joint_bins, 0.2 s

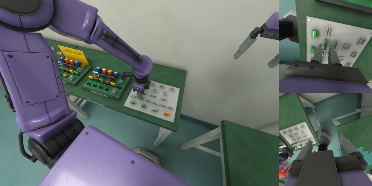R joints 131 23 67 58 -6 -134 81, 571 -187 320, 0 0 -100, 0 -100 0, 94. L joints 157 12 17 123 -14 -48 -38, 416 181 58, -1 0 -100, 99 12 -1, 23. Torso joints 642. Camera 115 33 541, 51 27 -82, 46 -89 0

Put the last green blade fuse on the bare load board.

128 128 128 128 128 128 128 255 128 128 128 128 128 128 128 62 128
